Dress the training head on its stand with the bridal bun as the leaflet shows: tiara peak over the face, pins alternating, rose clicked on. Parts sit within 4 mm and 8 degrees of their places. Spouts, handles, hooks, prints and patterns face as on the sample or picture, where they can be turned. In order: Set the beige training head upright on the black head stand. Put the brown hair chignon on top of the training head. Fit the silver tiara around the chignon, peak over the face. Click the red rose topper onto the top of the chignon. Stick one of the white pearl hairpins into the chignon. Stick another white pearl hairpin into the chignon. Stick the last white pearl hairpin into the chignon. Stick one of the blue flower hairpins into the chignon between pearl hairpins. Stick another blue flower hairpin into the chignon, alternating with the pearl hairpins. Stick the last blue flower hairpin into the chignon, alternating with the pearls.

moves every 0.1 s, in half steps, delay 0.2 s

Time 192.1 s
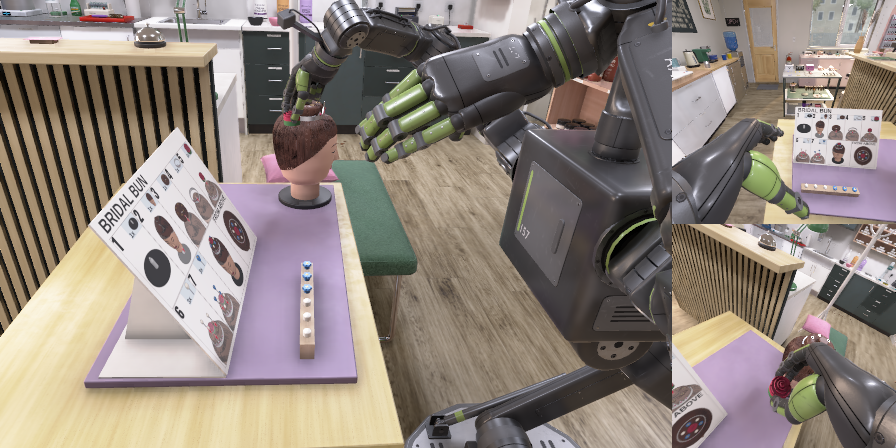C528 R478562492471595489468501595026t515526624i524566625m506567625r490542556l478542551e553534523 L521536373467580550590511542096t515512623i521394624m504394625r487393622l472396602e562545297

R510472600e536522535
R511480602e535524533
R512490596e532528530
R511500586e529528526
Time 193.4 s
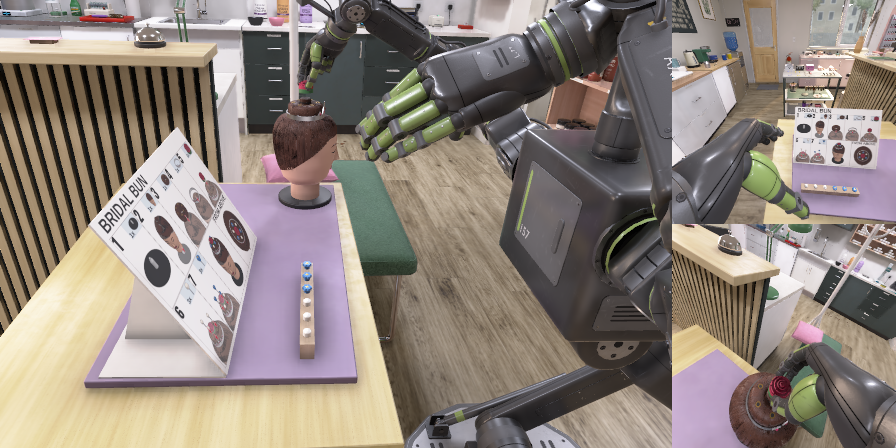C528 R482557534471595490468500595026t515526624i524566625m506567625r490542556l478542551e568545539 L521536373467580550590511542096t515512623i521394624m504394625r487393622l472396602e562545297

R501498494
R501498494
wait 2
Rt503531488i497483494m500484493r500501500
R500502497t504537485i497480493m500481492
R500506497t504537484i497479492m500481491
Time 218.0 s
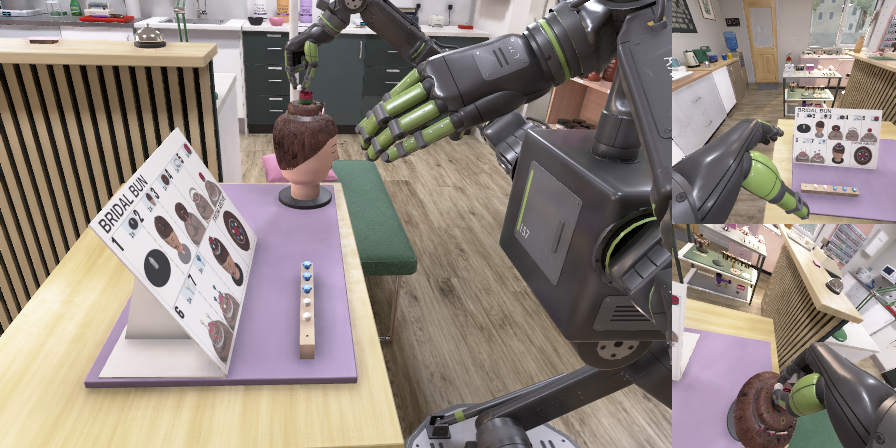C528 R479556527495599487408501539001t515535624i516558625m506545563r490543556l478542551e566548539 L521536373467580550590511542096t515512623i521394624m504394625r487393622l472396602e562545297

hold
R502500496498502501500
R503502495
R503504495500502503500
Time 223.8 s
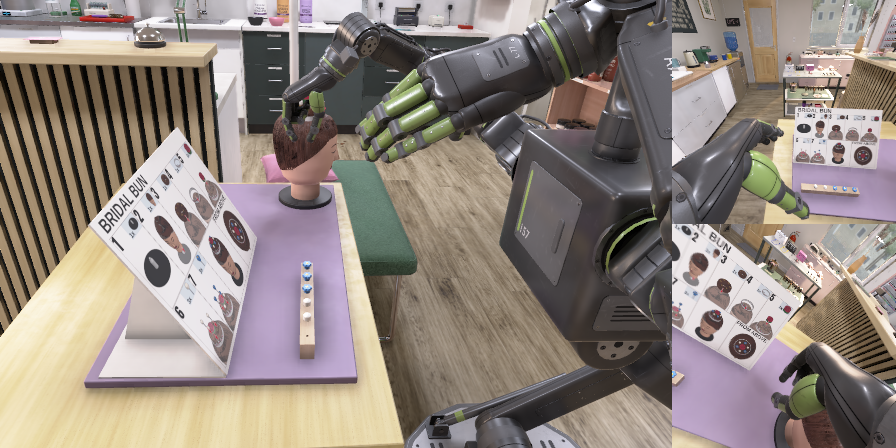C528 R484574479500600499400500496007t515531625i515563625m507544574r490540566l479539560e559548535 L521536373467580550590511542096t515512623i521394624m504394625r487393622l472396602e562545297

R511546403506478501500
R511544406506478501500
R511546406504478502500e455490457
R511546406504478502500e454488450
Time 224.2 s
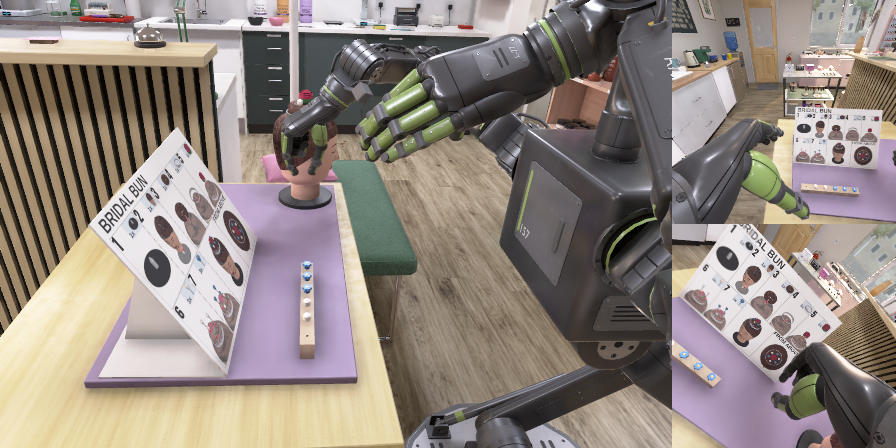C528 R486584459499600504402500479007t515531625i515563625m507544574r490540566l479539560e551546529 L521536373467580550590511542096t515512623i521394624m504394625r487393622l472396602e562545297

R512546405504480502500e451492447
R512546405504482502500e448496439
R512548407504482502500e448500434
R512548407504482502500e452504428
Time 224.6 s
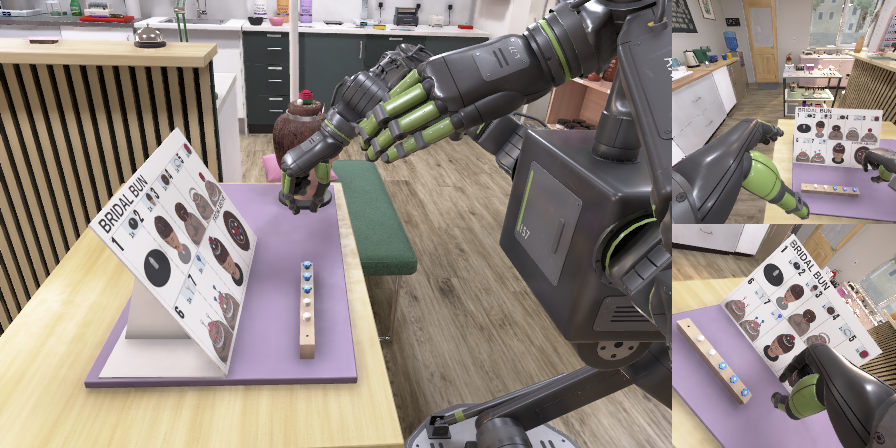C528 R488594438497600507407500464007t515531625i515563625m507544574r490540566l479539560e540543518 L521536373467580550590511542096t515512623i521394624m504394625r487393622l472396602e562545297

R512548407504482502500e454508424
R512546407504484502500e455512420
R512542413501486502500e464512424
R509538423501488502500
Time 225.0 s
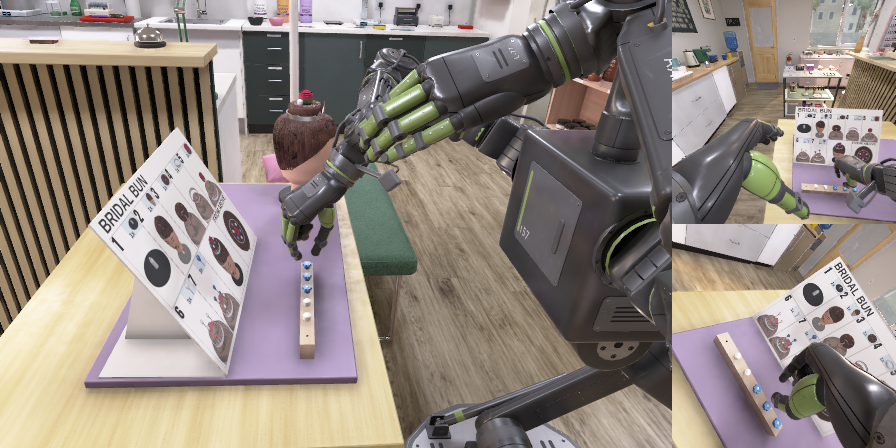C528 R491605418495599511412501452007t515531625i515563625m507544574r490540566l479539560e529544502 L521536373467580550590511542096t515512623i521394624m504394625r487393622l472396602e562545297

R509530438501490502500
R508518460
R505510478498496501500
hold
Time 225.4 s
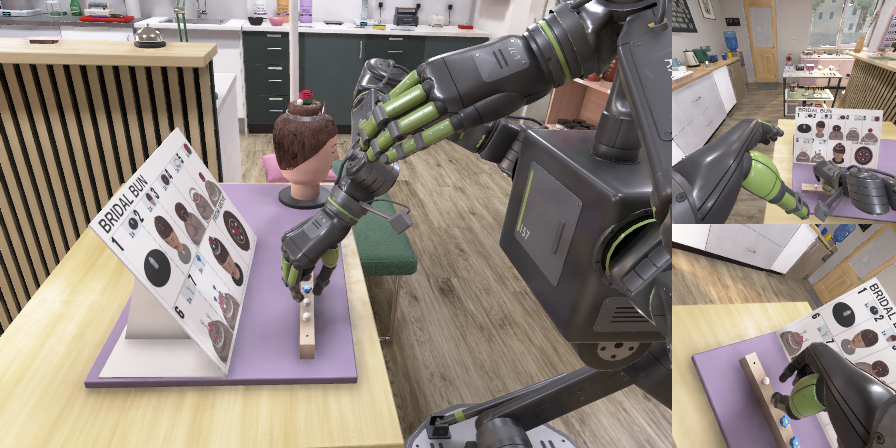C528 R492613402494599512417502445007t515531625i515563625m507544574r490540566l479539560e522547487 L521536373467580550590510542096t515512623i521394624m504394625r487393622l472396602e562545297

hold
hold
hold
hold
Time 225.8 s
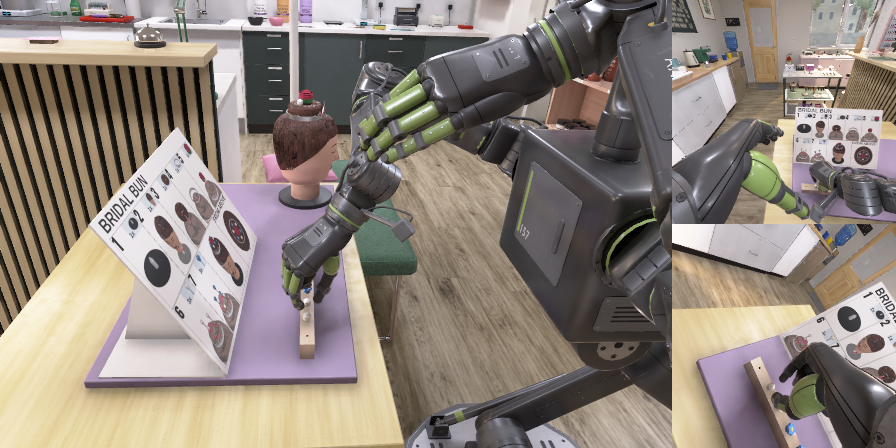C528 R493614400494599511417501444007t515531625i515563625m507544574r490540566l479539560e521548484 L521536373467580550590511542096t515512623i521394624m504394625r487393622l472396602e561545297

hold
R501498504
R502498506
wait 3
R499504498
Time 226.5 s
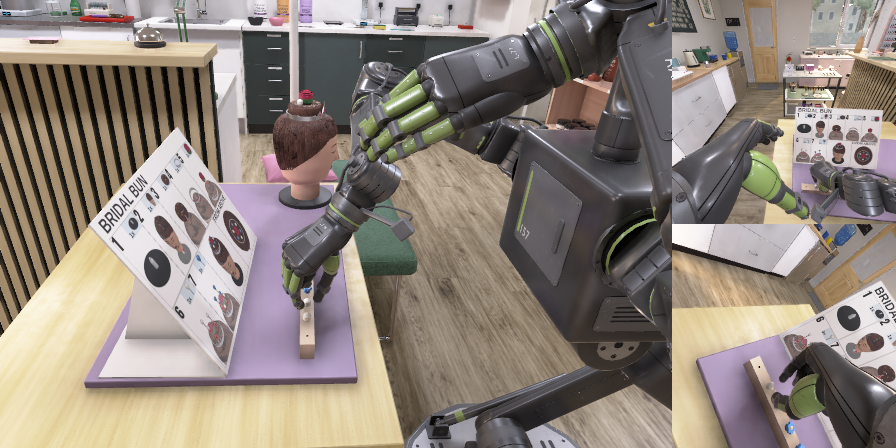C528 R493614401494599511417501444007t515531625i515563625m507544574r490540566l479539560e521548485 L521536373467580550590511542096t515512623i521394624m504394625r487393622l472396602e562545297

R496512495
R497518497
R500516500
R501514502
R501512502501500502500
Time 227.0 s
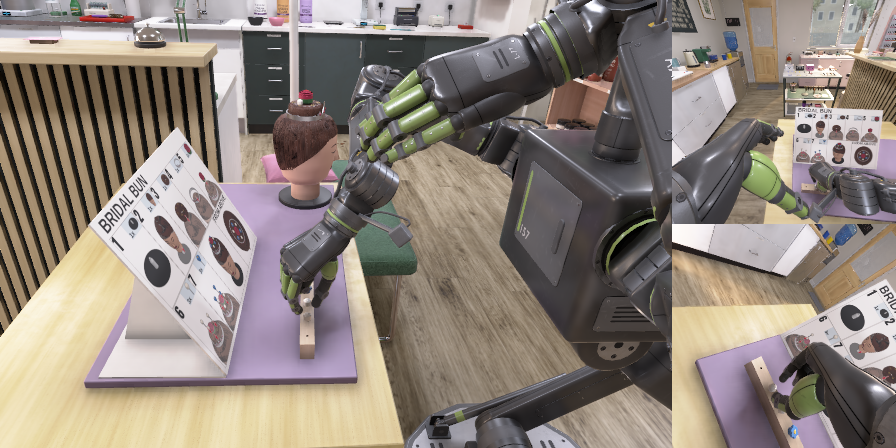C528 R492617400494599511417501444007t515531625i515563625m507544574r490540566l479539560e521550483 L521536373467580550590510542096t515512623i521394624m504394625r487393622l472396602e562545297

R501508502
hold
hold
hold
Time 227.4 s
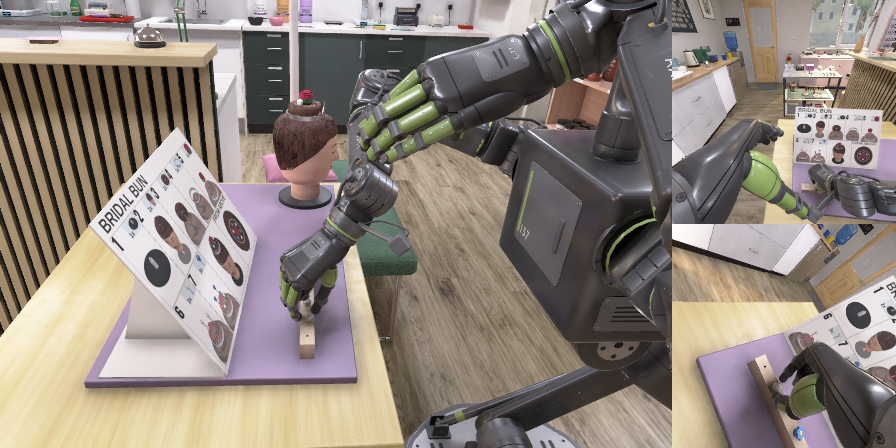C528 R492620400493599512417501444007t515531625i515563625m507544574r490540566l479539560e520551483 L521536373467580550590511542096t515512623i521394624m504394625r487393622l472396602e562545297

Rt500506500i500496500
hold
Ri500496500
Rt500505500i501496500
Rt500504499i500497499r500500499
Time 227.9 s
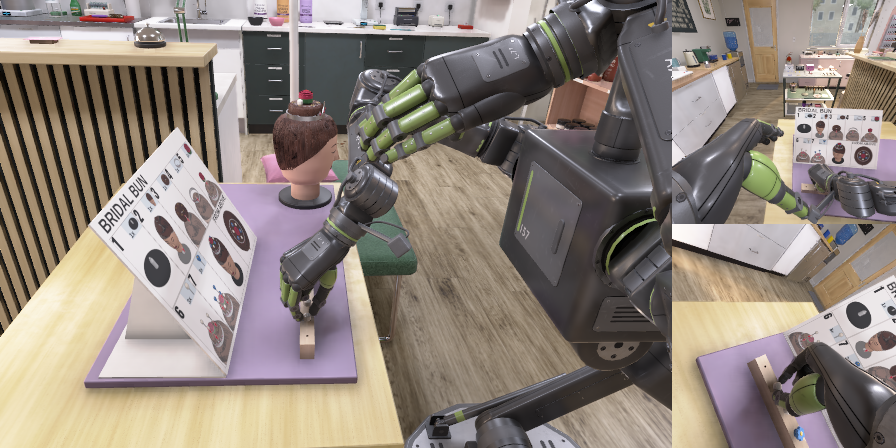C528 R492620400493599512417501444002t515535625i516560625m507544574r490540566l479539560e520552483 L521536373467580550590511542096t515512623i521394624m504394625r487393622l472396602e562545297

Rt501508497i501493497m500500498r500500497l500500498
Rt501508497i501492497m500500497l501500497
Rt501510497i502491498r500500497
Rm500500497r500500497l501501497
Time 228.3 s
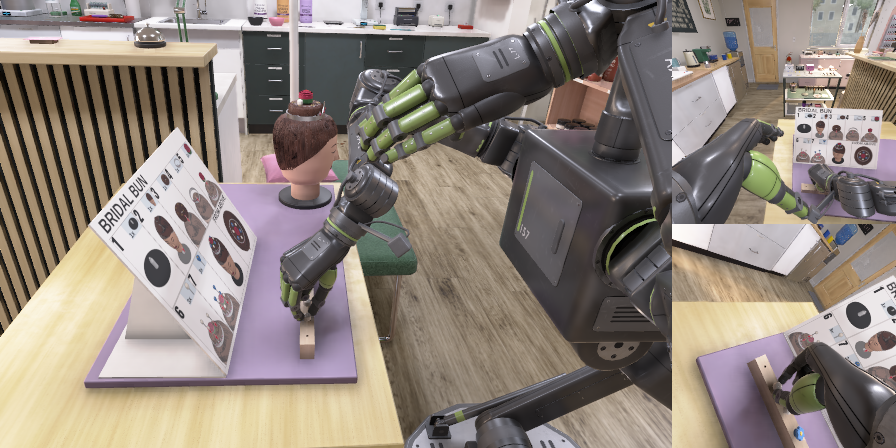C528 R492620400493599512417501444000t515536624i516559625m507544573r490540565l479539559e520551483 L521536373467580550590511542096t515512623i521394624m504394625r487393622l472396602e562545297

Rm500500497r500500497
R501490502i501490497m500500497r500500497l500500498
R503478500m500500497r500500497l500500498
R503466503t501510497m500500497l500500498e507478502
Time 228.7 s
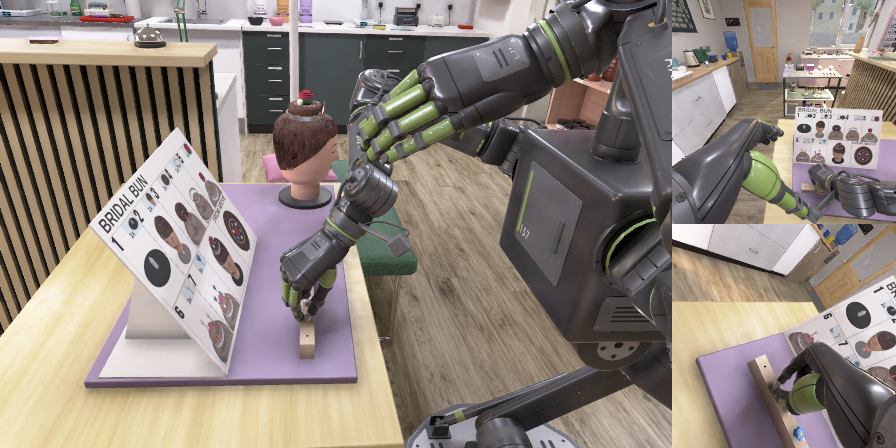C528 R492620400493599512417501444000t515537624i516559626m507544569r490540561l479540555e520551483 L521536373467580550590511542096t515512623i521394624m504394625r487393622l472396602e562545297

R503460503m500500497r500501497l500501498e508476504
R501454507m500500497l500501498e510476510
R498450517m500500497e512476518
R494442533t501511496i501489496m500501498r499501498e518474534
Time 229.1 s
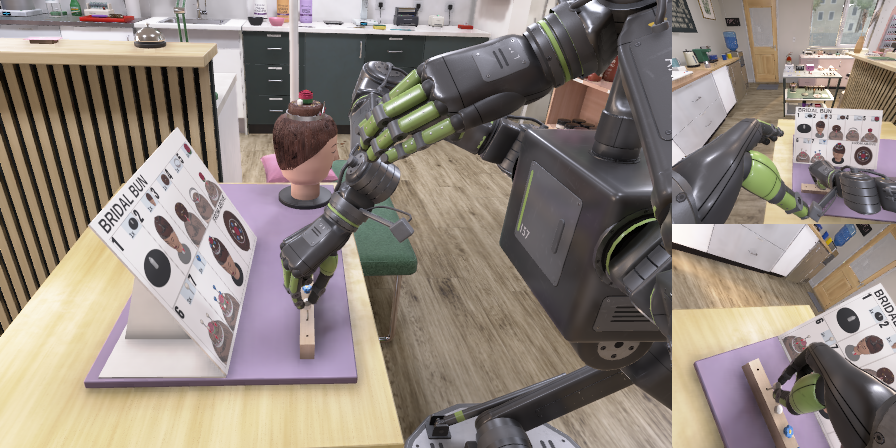C528 R492613400493599512417501444000t515537625i516559626m507544566r490541558l479540553e521548483 L521536373467580550590511542096t515512623i521394624m504394625r487393622l472396602e562545297

R489436550i502489496m500501498l500501499e522478549
R483434568r500501499e529480564
R479434582t501512496r500502499e534484570
R478436587e536490569
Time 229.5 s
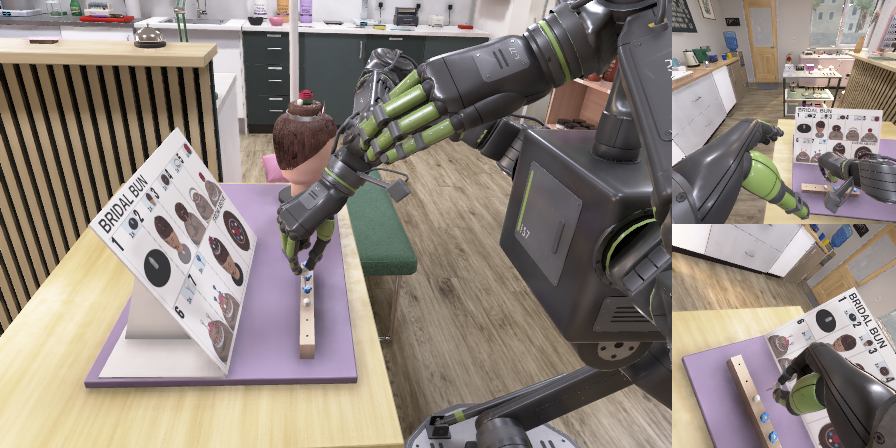C528 R490600408493599512417501444000t515537624i516558625m507545563r490542556l478541551e525543490 L521536373467580550590511542096t515512623i521394624m504394625r487393622l472396602e562545297

R477438591e538496569
R475440593e538500565
R475444593e538502559
R475446593
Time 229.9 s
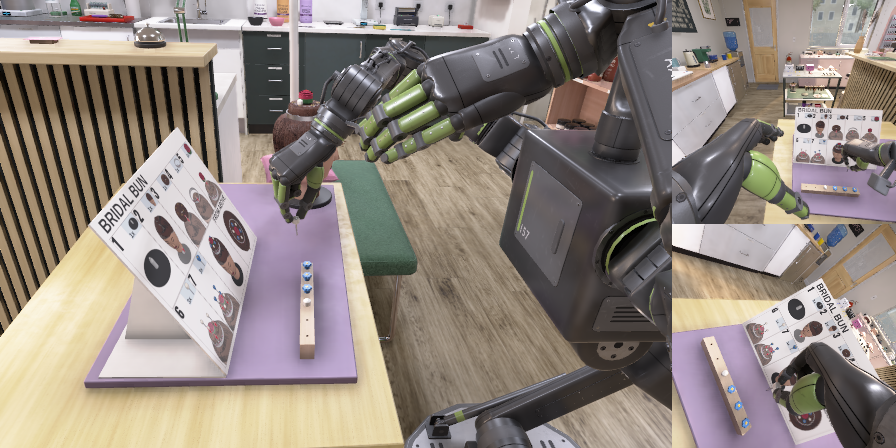C528 R484587427493599512417501444000t515537624i516558625m507545562r490543556l478542551e533540506 L521536373467580550590511542096t515512623i521394624m504394625r487393622l472396602e562545297

R476448594502500499500
R478448596
R478450596
R476452597
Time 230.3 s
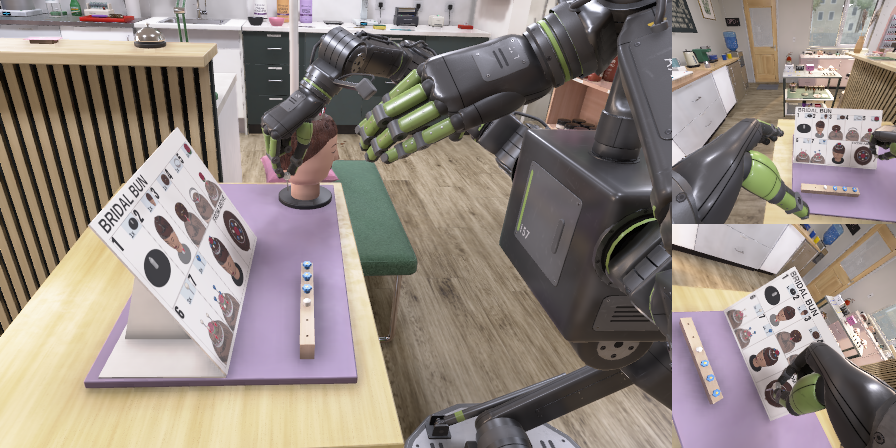C528 R479575447493599512417501444000t515537624i516558625m507545562r490543556l478542551e541542518 L521536373467580550590511542096t515512623i521394624m504394625r487393622l472396602e562545297

R477452599e526502525
R480454599e525500521
R482456598e522500518
R484460601
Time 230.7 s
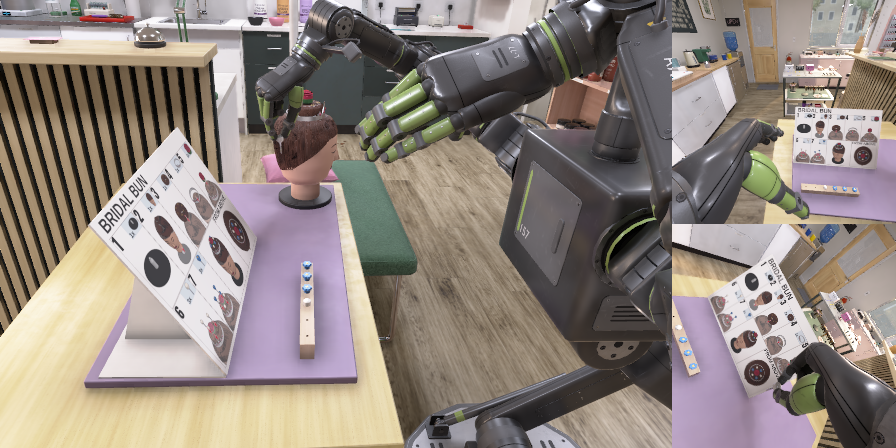C528 R473565468493599512417501444000t515537624i516558625m507545562r490543556l478542551e547544525 L521536373467580550590511542096t515512623i521394624m504394625r487393622l472396602e562545297

R487462601
R491466603
R494470603
R498476605502498499500
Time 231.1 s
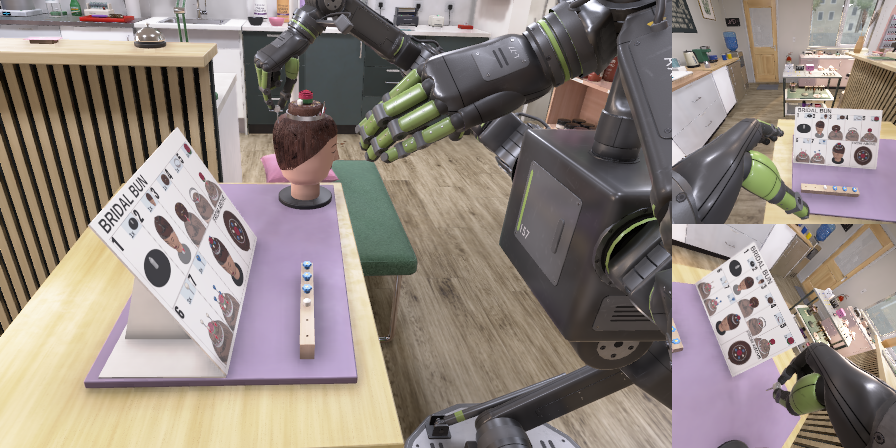C528 R470557491493599512417501444000t515537624i516558625m507545562r490543556l478542551e551544528 L521536373467580550590511542096t515512623i521394624m504394625r487393622l472396602e562545297

R504480606e511496504
R512488606t502512496i501489496e518498509
R520496607501500502500e519504513
R526504598e518510516
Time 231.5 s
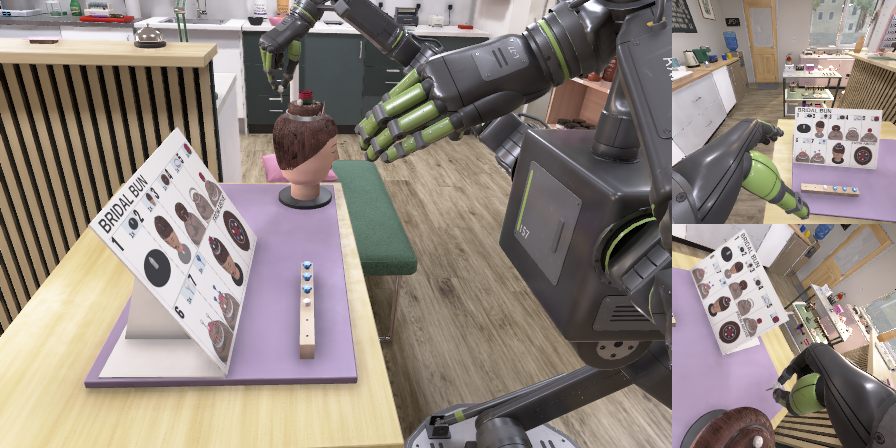C528 R469552514493599512418501443000t515537624i516558625m507545562r490543556l478542551e552544530 L521536373467580550590511542096t515512623i521394624m504394625r487393622l472396602e562545297

R531510588e520512518
R527512568
R522512546500500500500
R513506523
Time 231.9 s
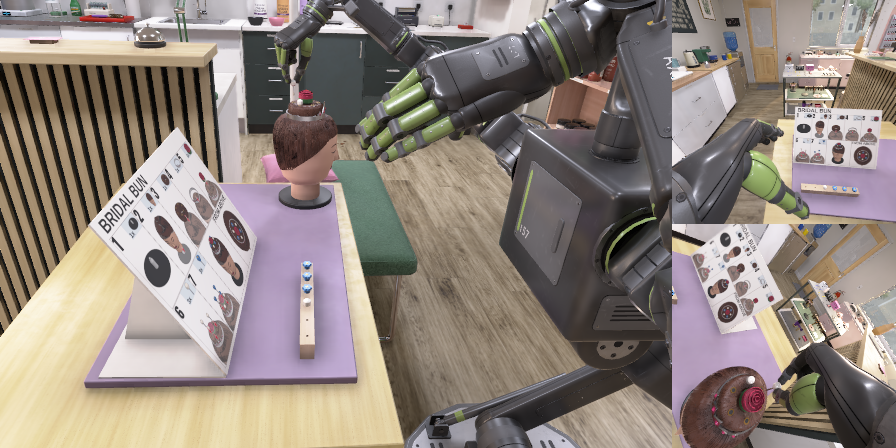C528 R475554535492599512418500443000t515537624i516558625m507545562r490543556l478542551e556546533 L521536373467580550590511542096t515512623i521394624m504394625r487393622l472396602e562545297

R506500508
hold
hold
hold
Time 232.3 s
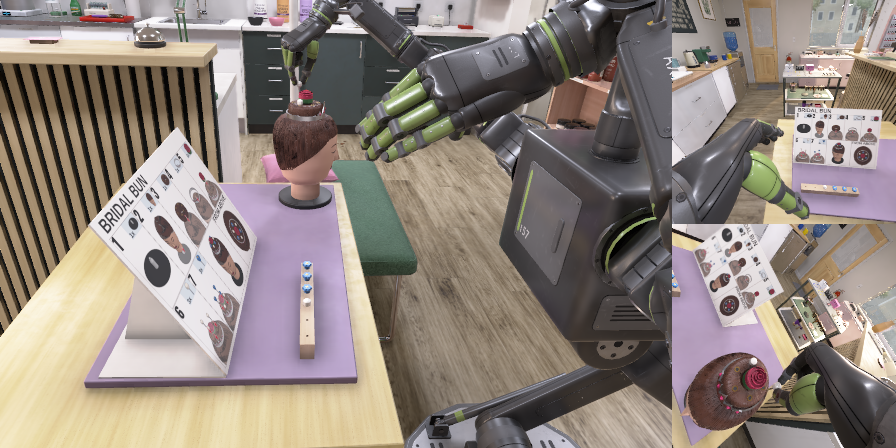C528 R477556540492599511418500443000t515537624i516558625m507545562r490543556l478542551e558548535 L521536373467580550590511542096t515512623i521394624m504394625r487393622l472396602e562545297

hold
hold
R501498494
hold
R502496496
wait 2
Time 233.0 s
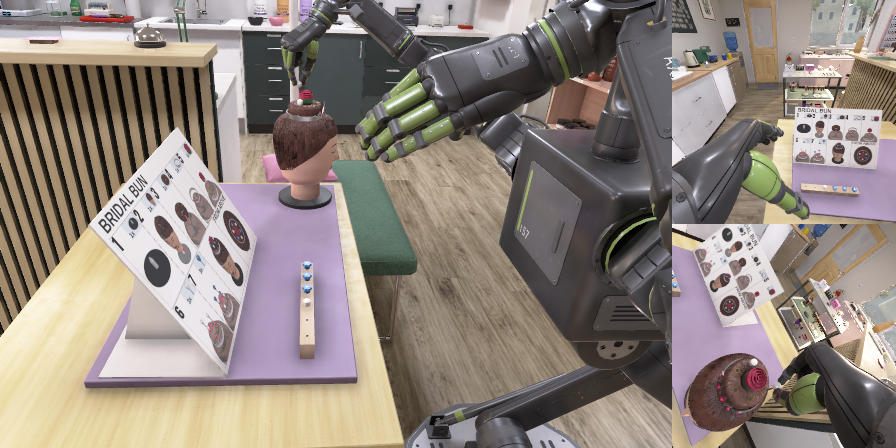C528 R477556539492599512418500443000t515537624i516558625m507545562r490543556l478542551e558548535 L521536373467580550590511542096t515512623i521394624m504394625r487393622l472396602e562545297

R500498497
R502500496498500501500
R502504496497500503500
R503506497497500503500
R502508496
R500508497
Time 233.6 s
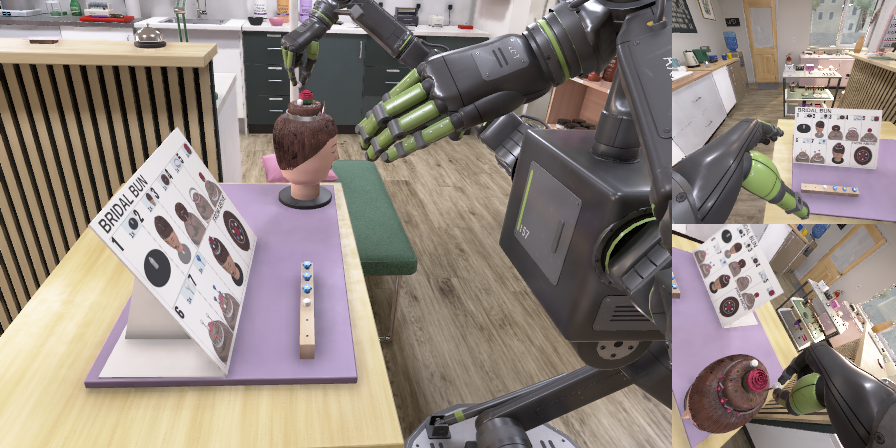C528 R477556539491599510418499443000t515537624i516558625m507545562r490543556l478542551e559548536 L521536373467580550590511542096t515512623i521394624m504394625r487393622l472396602e562545297

R502508499
R502508499
R502510499
R500510497
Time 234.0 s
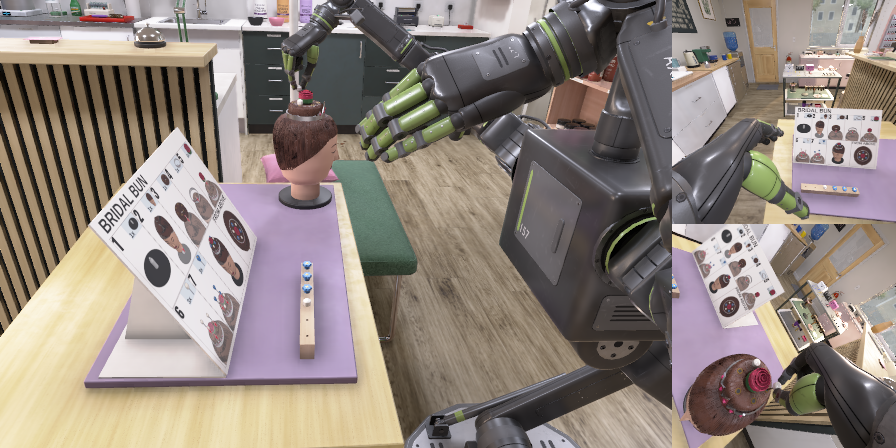C528 R477558539491599510418498443000t515537624i516558625m507545562r490543556l478542551e560550537 L521536373467580550590511542096t515512623i521394624m504394625r487393622l472396602e562545297

R500510497
R502508499
R502508499
R502510499
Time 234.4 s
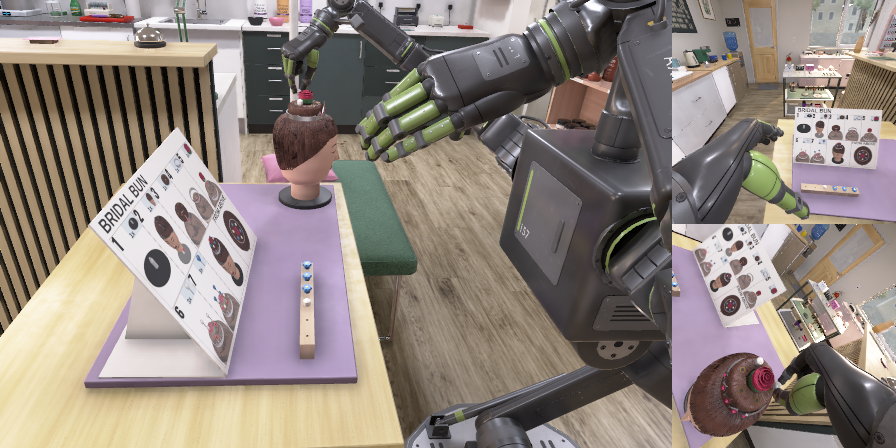C528 R477561539491599510418498443000t516537624i516558625m507545562r490543556l478542551e561552538 L521536373467580550590511542096t515512623i521394624m504394625r487393622l472396602e562545297

R502510499
R500510497
R499508498
R499506498
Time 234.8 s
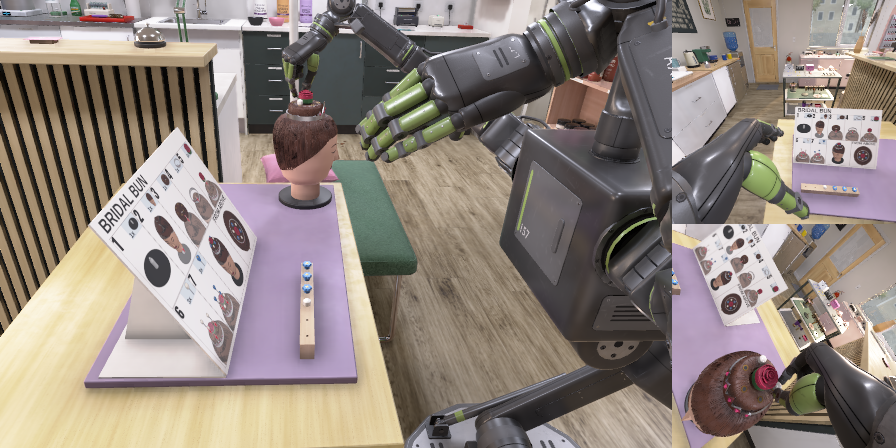C528 R477563539491599510418498443000t516537624i516558625m507545562r490543556l478542551e562553538 L521536373467580550590511542096t515512623i521394624m504394625r487393622l472396602e562545297

hold
R499498498
hold
hold
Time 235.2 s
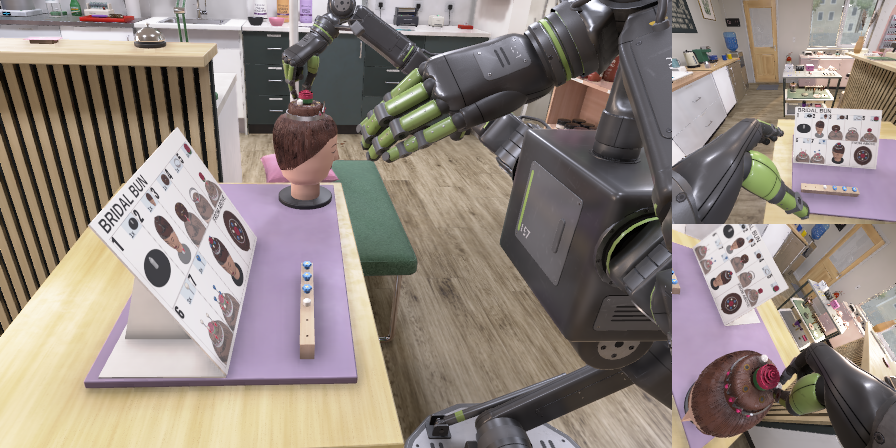C528 R477564539491599509418498443000t515537624i516558625m507545562r490543556l478542551e562554539 L521536373467580550590511542096t515512623i521394624m504394625r487393622l472396602e562545297

hold
R502500499
hold
Rt501508498i502491497
Rt500503499i500497499
Rt500499500i500501500
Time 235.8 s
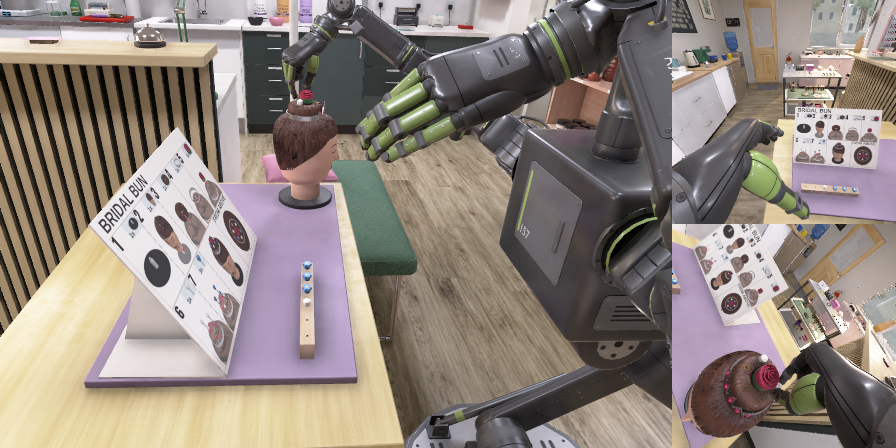C528 R477563539491599510418498443000t515536624i516558625m507545562r490543556l478542551e562553539 L521536373467580550590511542096t515512623i521394624m504394625r487393622l472396602e562545297

Rt500497500i499503500
Rt500496500i499504500
hold
Rt500497500i500501500m500500501
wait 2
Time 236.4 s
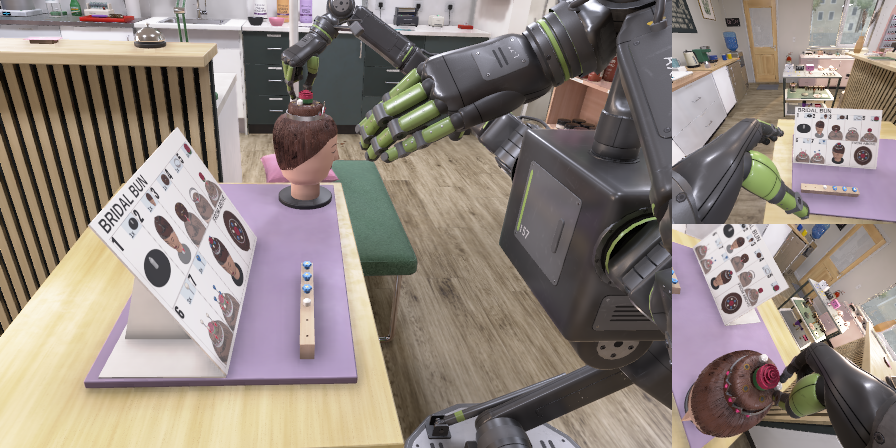C528 R477564539491599510418498443006t515533624i515563625m507545562r490543556l478542551e562554539 L521536373467580550590511542096t515512623i521394624m504394625r487393622l472396602e562545297

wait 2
Rm500499502r500499502l500499501
R502492499m500500502r500498504l500499504
R502482499m500497505r500496505l500499503
R502472496m499499507r500498506l501499505
R503462487499502498500i500501500m499500504r500500504l500500503
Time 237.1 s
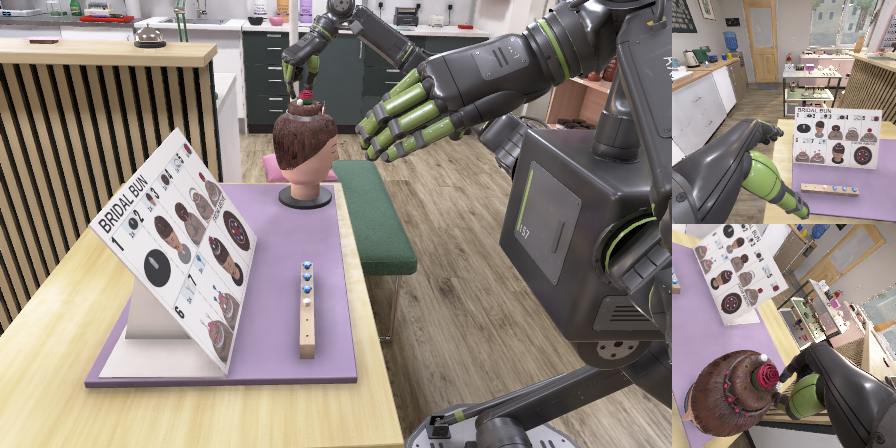C528 R477563539491599510418498443007t515531624i515563625m507544565r490542558l478541553e562553539 L521536373467580550590511542096t515512623i521394624m504394625r487393622l472396602e562545297

R504458479499504498500m500500503r500501503l500500503
R506462457497510497500m500500502r500500502l500500502
R509472436495516497500m500500502r500500502
R511486416492522496500i500499500m500500502r500500502
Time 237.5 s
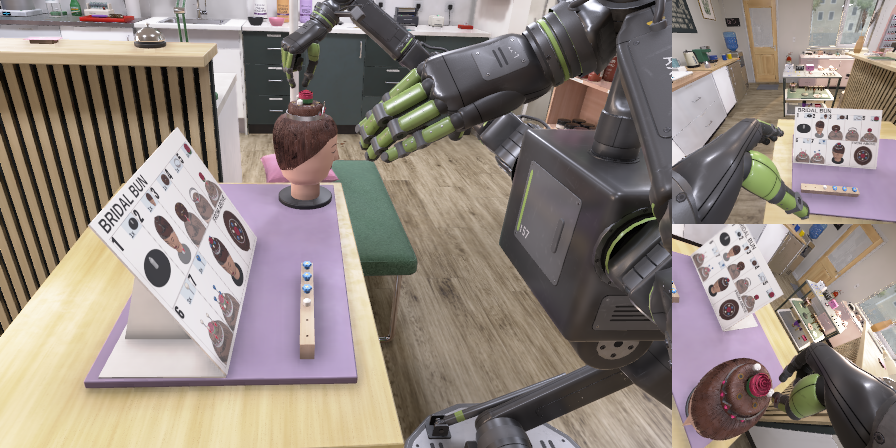C528 R477556536492599509417498445007t515531624i516564625m506543570r490541563l478540557e560550536 L521536373467580550590511542096t515512623i521394624m504394625r487393622l472396602e562545297

R512502405491526495500m500500502l501500501e515504509
R511516400491526495500m500500502e515506509
R511524400489524496500m500501502e508506506
R511530403489522496500l500499501
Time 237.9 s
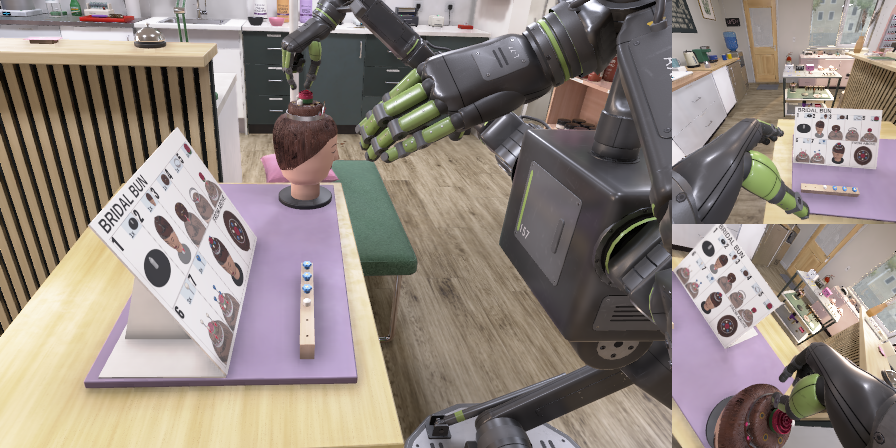C528 R480554517497600504409499459007t515531624i516563626m506543573r490541565l478540559e562550537 L521536373467580550590511542096t515512623i521394624m504394625r487393622l472396602e562545297

R512536405489522496500
R512540405489522496500
R511542406490522498500
R511544409490520498500e489496493
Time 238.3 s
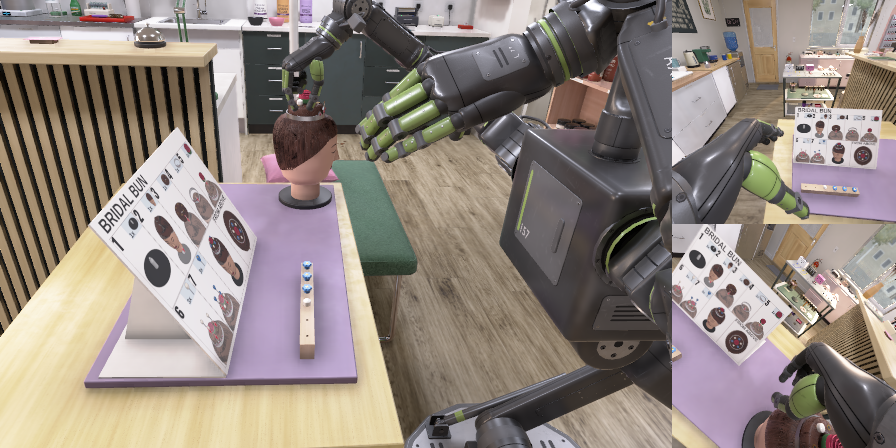C528 R483562496500600497403499475007t515531624i516563626m507544574r490541566l479539560e562551538 L521536373467580550590511542096t515512623i521394624m504394625r487393622l472396602e562545297

R510548411489520499500e486490489
R510548411490518500500e477494485
R510550411492518499500e468494480
R510552411492518499500e463490474
